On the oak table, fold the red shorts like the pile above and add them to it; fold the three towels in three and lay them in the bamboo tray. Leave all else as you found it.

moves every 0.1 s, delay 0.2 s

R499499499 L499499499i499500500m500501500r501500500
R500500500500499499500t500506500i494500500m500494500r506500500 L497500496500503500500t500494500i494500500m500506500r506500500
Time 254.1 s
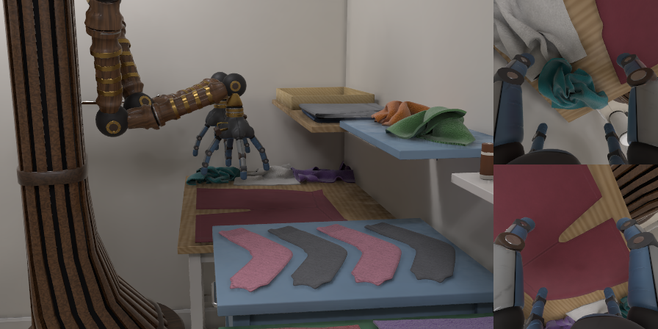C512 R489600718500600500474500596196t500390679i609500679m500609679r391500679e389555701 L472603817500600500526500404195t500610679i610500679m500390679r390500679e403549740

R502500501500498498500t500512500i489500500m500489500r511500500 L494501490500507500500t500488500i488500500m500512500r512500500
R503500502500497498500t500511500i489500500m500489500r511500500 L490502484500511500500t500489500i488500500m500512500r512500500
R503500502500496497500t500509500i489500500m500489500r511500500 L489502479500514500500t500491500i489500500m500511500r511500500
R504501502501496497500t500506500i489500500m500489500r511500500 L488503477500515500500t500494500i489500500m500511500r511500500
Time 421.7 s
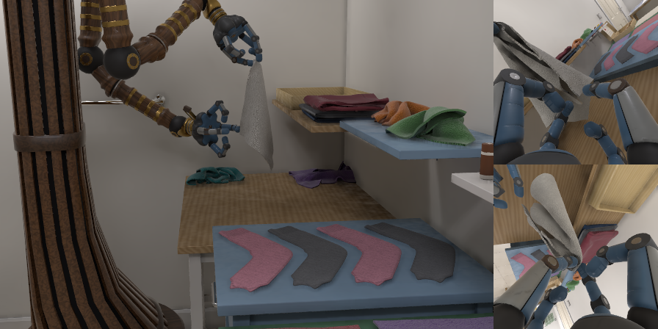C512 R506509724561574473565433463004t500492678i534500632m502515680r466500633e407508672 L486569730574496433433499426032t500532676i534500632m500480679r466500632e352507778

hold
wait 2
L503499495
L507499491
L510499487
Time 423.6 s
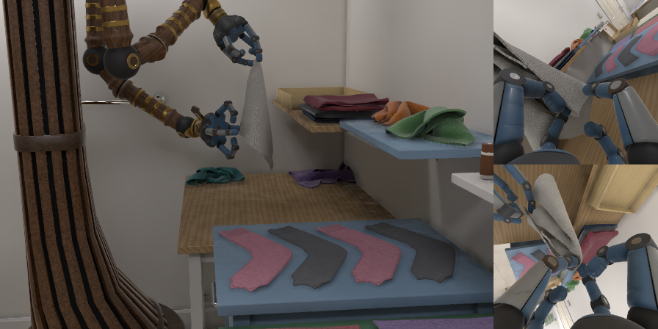C512 R506509724561574473565433463004t500492678i534500632m502515680r466500633e407508672 L494569720574496433433499426029t500530677i534500632m500481679r466500632e360508777

Lt500494503m500508498
Lt500490500m500509497
Lt500487497
Lt500484494
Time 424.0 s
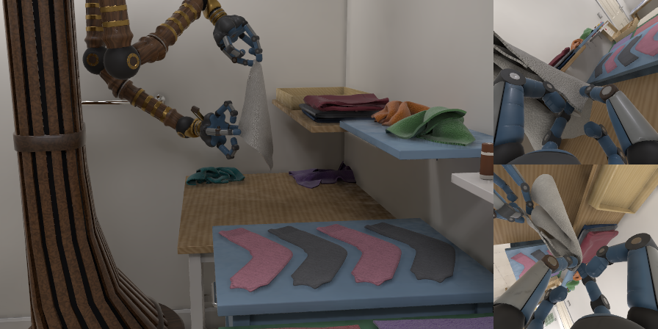C512 R506509724561574473565433463004t500492678i534500632m502515680r466500633e407508672 L494569720574496433433499426010t500521681i534500632m500491677r466500632e360508777

Lt500488495
hold
hold
hold
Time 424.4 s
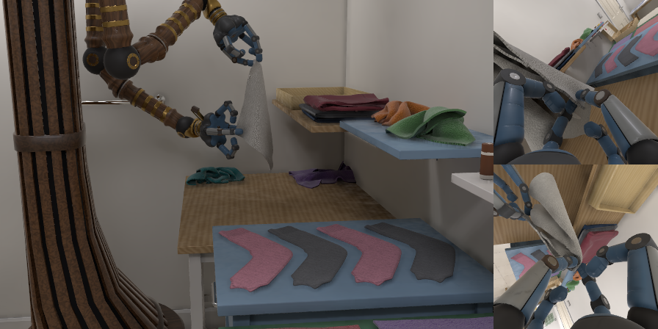C512 R506509724561574473565433463004t500492678i534500632m502515680r466500633e407508672 L494569720574496433433499426001t500512680i534500632m500492677r466500632e360508777

hold
hold
hold
hold
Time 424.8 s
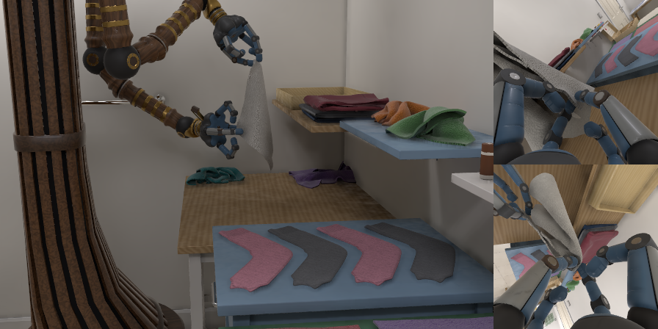C512 R506509724561574473565433463004t500492678i534500632m502515680r466500633e407508672 L494569720574496433433499426001t500510679i534500632m500490678r466500632e360508777

hold
hold
hold
hold
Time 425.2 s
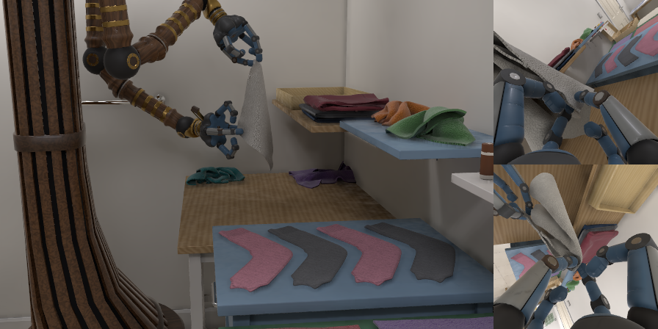C512 R506509724561574473565433463004t500492678i534500632m502515680r466500633e407508672 L494569720574496433433499426001t500510679i534500632m500490678r466500632e360508777

hold
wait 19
R499500495503499499500 L498498501500501503500
R499501489506499498500 L497495503500500508500
R499502482508500498500e473501490 L496491507500500510500
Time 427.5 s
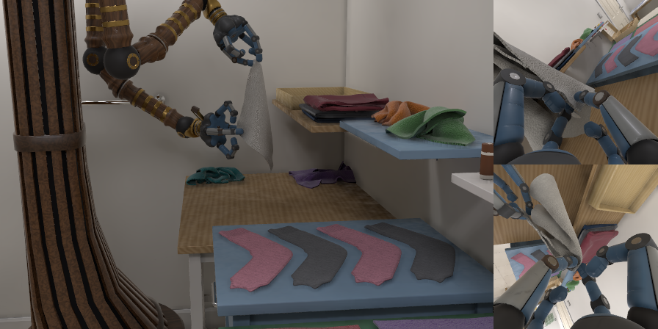C512 R506510724562574474565433463004t500492678i534500632m502515680r466500633e405508671 L494569720574498432432498426000t500509678i534500632m500489679r466500632e359508778

R499503476507499498500 L495488510499500510500
R499504472507499497500 L495485512499500509500
R501505469507500497500 L494483514500499509500
R501506470507500498500 L494481515500499509500
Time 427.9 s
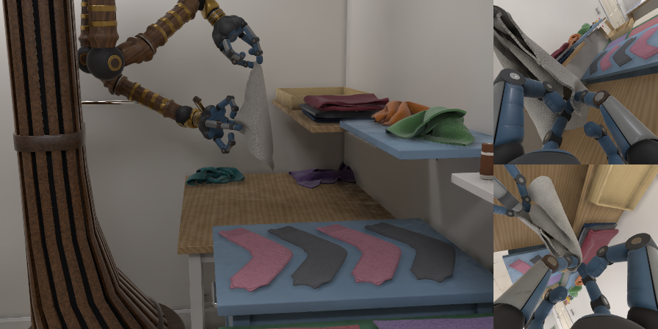C512 R507511714564575483563436456004t500492678i534500632m503515680r466500633e391508667 L492564724573508432433487426000t500509678i534500632m500489679r466500632e351507779

R500507472507499498500 L495481515499500509500
R499507476507499497500 L496481514499500510500e488497512
R498508481507500497500 L497480513499500510500
R498509487506500497500 L497478512499500511500
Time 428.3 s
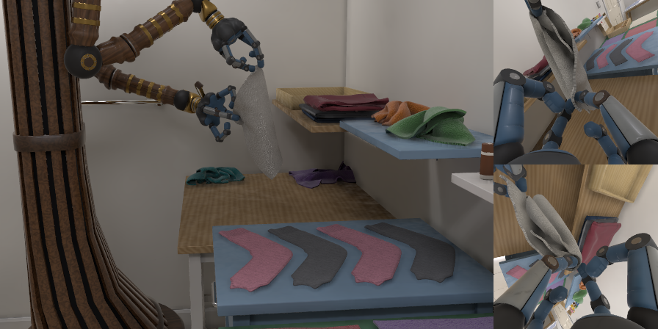C512 R507514703566574492562440450004t500492678i534500632m503515680r466500633e377506664 L491557731572519433437478426000t500509678i534500632m500489679r466500632e343505784

R498510491506499497500 L498477511499500512500
R498511492507499498500 L499476511499500512500
R497513492507500498500 L499474511499500513500
R496515492507500498500 L499472511499499513500
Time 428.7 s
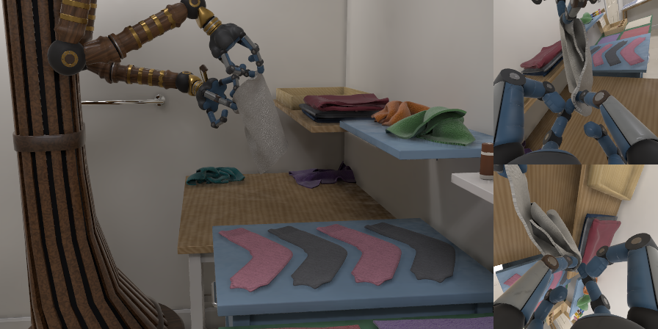C512 R507519699569573500560443444004t500492678i534500632m503515680r466500633e367503663 L490547736567531433442466426000t500509678i534500632m500489679r466500632e340504786

R496515493507499497500 L499472511499499513500
R496516495507499497500 L498472510499500513500
R496516495507499498500 L498472509499500513500
R497516496507499498500 L500472507499500513500
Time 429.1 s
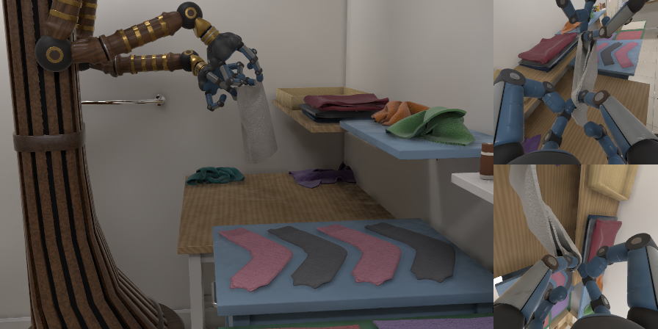C512 R506525696571570507559447439003t500492678i534500632m503515680r466500633e360501662 L489537741562542433450456426000t500509678i534500632m500489679r466500632e341505786

R497516498507499498500 L501473506499501513500
R495515501507499498500 L500474505499501512500
R494516504506500498500 L500474504499500510500
R493516510505500498500 L500474504499500510500
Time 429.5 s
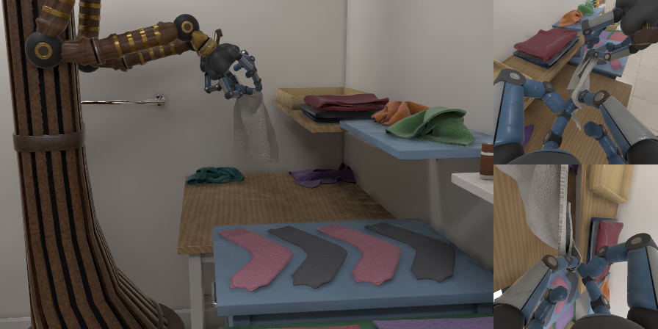C512 R505533696573567516559453434004t500492678i534500632m503515680r466500633e353498660 L489525745552553433461445426001t500509678i534500632m500489679r466500632e351507785

R492517514505499498500 L499473504499501510500
R492517517505499498500 L500474504500501510500
R492517518505500498500e496498495 L501475503500500510500
R493515517505500498500 L502477503499500509500
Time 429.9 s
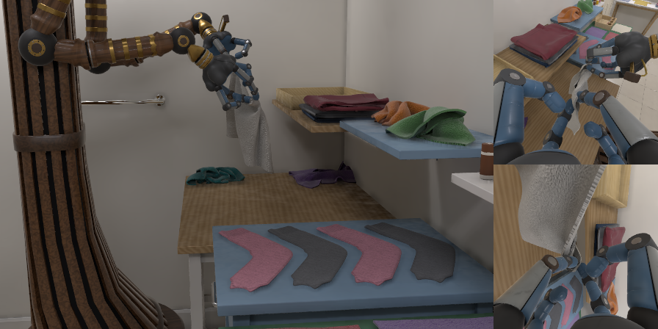C512 R502541702574563522558456431004t500492678i534500632m503515680r466500633e349496660 L489514747543560433470439427001t500509678i534500632m499489679r466500632e361508783

R494513515505499498500 L502481502499501509500
R495510511505499499500 L501485501499501510500
R496507507505499499500 L500490501499500509500
L499494501500500506500
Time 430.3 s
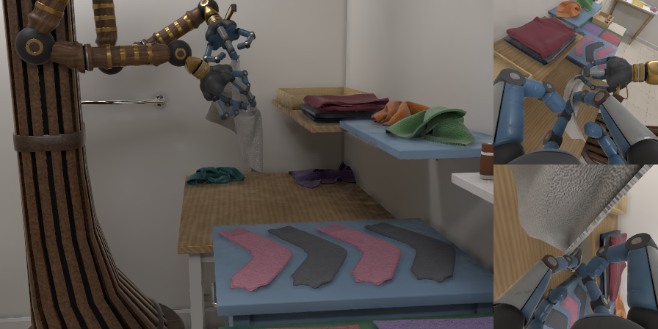C512 R501545709576560527557460428004t500492678i534500632m502515680r466500633e348496659 L490507748536564432478435427002t500509678i534500632m499488679r466500632e371508782

L499497500500501502500
hold
R499500499
hold
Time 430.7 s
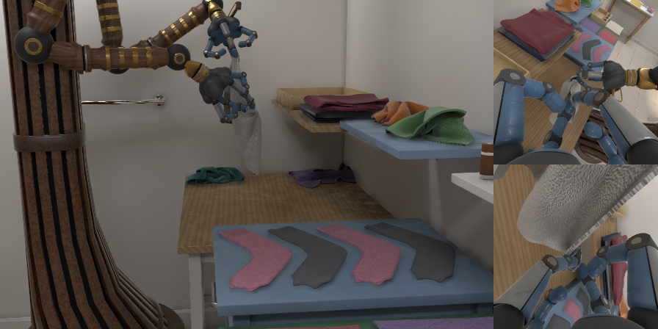C512 R500547710576558529557462427004t500492678i534500632m502515680r466500633e348495657 L490506748531566432483433427002t500509678i534500632m499487680r466500632e377508781

hold
Rt500495501m498504500
Rt500488503m498507501
L498498500
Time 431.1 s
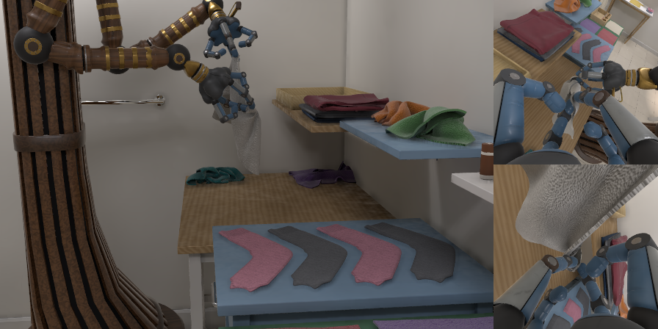C512 R500547710576558529557462427005t500491678i534500632m502516681r466500633e348495657 L490506748531566432482433427002t500509678i534500632m499487680r466500632e377508781

Rt500488502m500507500 Lt500495497
Rt500488501m500507500
Rt500488501m500507500
Rt500489500m500507500
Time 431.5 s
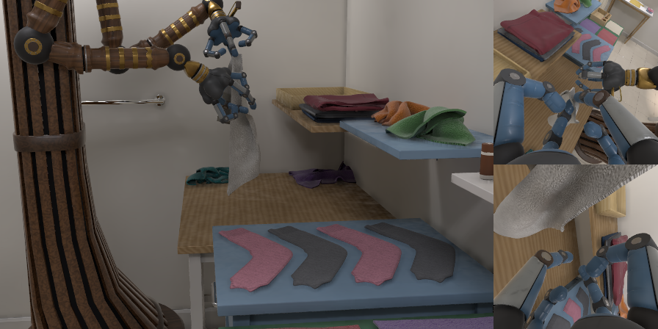C512 R500547710576558529557462427029t500475681i534500632m500523681r466500633e348495657 L490505748531566432482433427001t500509678i534500632m499488680r466500632e377508781

Rt500496499m500507500
Rt500500498m500507500
Rt500504497m500503499
Rt500504497m500501498
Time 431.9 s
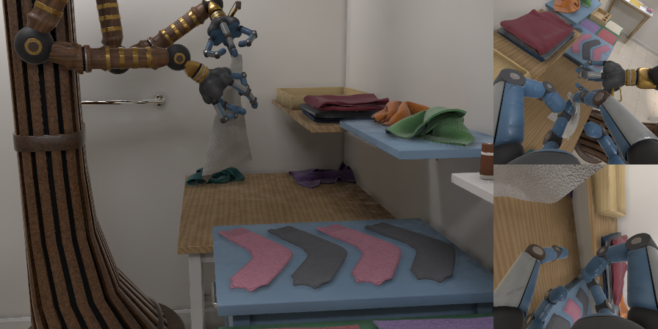C512 R500547710576558529557462427045t500467680i534500632m500532681r466500633e348495657 L490505748531566432482433427001t500509678i534500632m499488680r466500632e377508781

hold
hold
hold
hold
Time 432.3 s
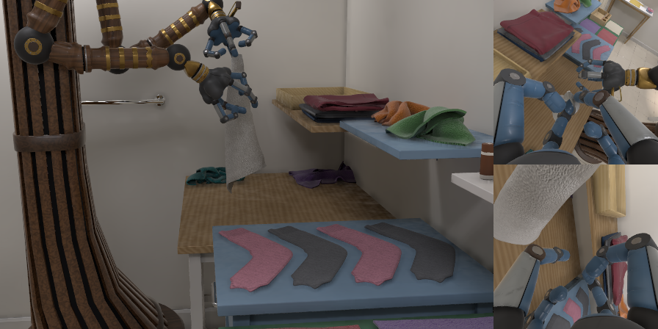C512 R500547710576558529557462427042t500471677i534500632m500532679r466500633e348495657 L490505748531566432482433427001t500509678i534500632m499488680r466500632e377508781

hold
hold
hold
hold
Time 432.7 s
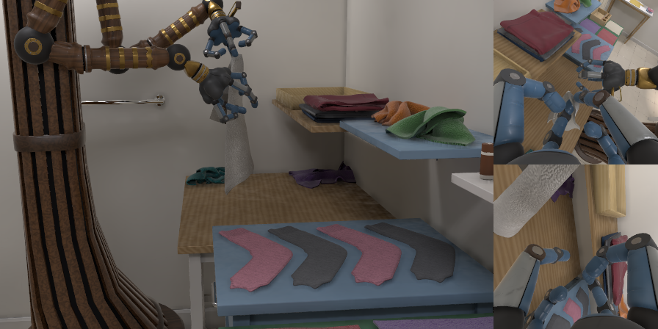C512 R500547710576558529557462427042t500471677i534500632m500532679r466500633e348495657 L490505748531566432482433427001t500509678i534500632m499488680r466500632e377508781

hold
hold
hold
hold
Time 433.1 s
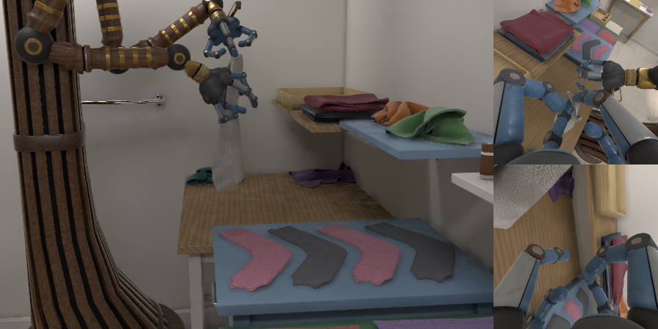C512 R500547710576558529557462427042t500471677i534500632m500532679r466500633e348495657 L490505748531566432482433427001t500509678i534500632m499488680r466500632e377508781

hold
hold
hold
hold
